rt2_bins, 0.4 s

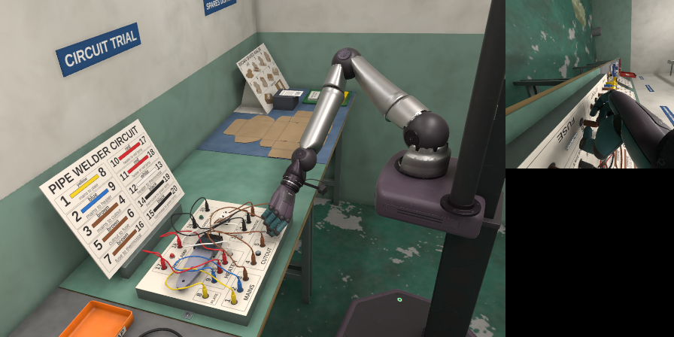R 420 267 834, 56 33 -76, -50 86 0, 12, tips 17 28 106, 17 66 108, 6 43 74, -10 40 68, -22 39 59. Base. Camera -59 1083 1591, 46 -73 -50, -86 -50 -7

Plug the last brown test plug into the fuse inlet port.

0 128 128 133 104 169 126 225 128 128 128 128 128 128 128 128 128 128 129 127 128 128 128 128 128 128
